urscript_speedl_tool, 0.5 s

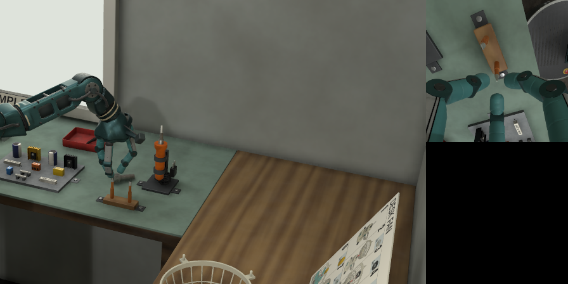R -193 874 1628, 0 100 0, -93 0 -37, 21, tips 0 -19 152, 16 9 152, -16 10 153. Camera 976, 3 43 90, 100 -8 0

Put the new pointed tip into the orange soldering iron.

speedl(in_tool([0.000, 0.001, 0.053, 0.00, 0.00, 0.00]), a=5)
rq_move(238)
set_thumb([0.000, 0.007, -0.002])
set_index([-0.008, -0.005, -0.004])
set_middle([0.011, -0.004, -0.004])
